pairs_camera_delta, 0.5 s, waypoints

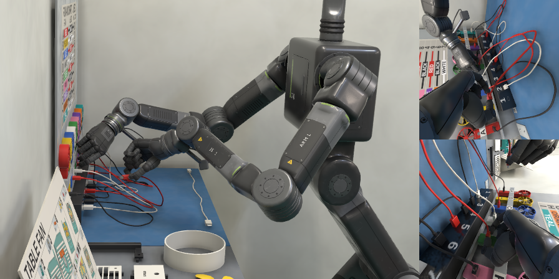R -379 72 1756, -79 62 -1, 19 23 -95, 1, tips 20 35 106, 18 59 108, 7 45 63, -11 43 56, -23 42 51. L -219 100 1606, -71 67 -21, 47 23 -85, 5, tips 16 -33 107, 20 -60 107, 6 -45 62, -10 -43 56, -22 -42 51. Base. Camera 601, 6 -97 -23

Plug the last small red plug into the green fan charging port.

R: position x=-2 y=+0 z=-1 rotation rx=+0.5 ry=+0.4 rz=+0.5 grip=-1 thumb thumb_x=+0 thumb_y=+0 thumb_z=+0 index index_x=+0 index_y=+0 index_z=+0 middle middle_x=+0 middle_y=+1 middle_z=+0 ring ring_x=+0 ring_y=+0 ring_z=+0 little little_x=+0 little_y=+0 little_z=+0 | L: position x=+0 y=+0 z=+0 rotation rx=+0.0 ry=+0.0 rz=-0.1 grip=-5 thumb thumb_x=+2 thumb_y=-10 thumb_z=-4 index index_x=+1 index_y=+10 index_z=-6 middle middle_x=+0 middle_y=+0 middle_z=+0 ring ring_x=+0 ring_y=+0 ring_z=+0 little little_x=+0 little_y=+0 little_z=+0 | base forward=+0 left=+0 turn_left=+0.0
